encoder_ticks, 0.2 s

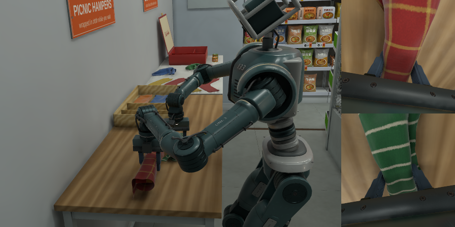R joints 68 40 -91 111 70 -82 -26, 388 -133 28, 0 1 -100, 99 15 0, 54. L joints 59 38 -67 102 67 -97 -32, 449 162 71, 0 0 -100, -100 0 0, 49. Torso joints 419. Base. Camera 175 1332 706, 15 -93 -34, -99 -14 -4
2827,2501,1016,3312,2840,1111,1756,54,2717,2479,1287,3211,2807,942,1684,49,419,0,0,2048

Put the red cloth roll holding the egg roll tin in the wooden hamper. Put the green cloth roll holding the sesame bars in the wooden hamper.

2839,2503,1026,3320,2855,1096,1763,51,2727,2481,1294,3216,2817,929,1692,46,419,0,0,2048
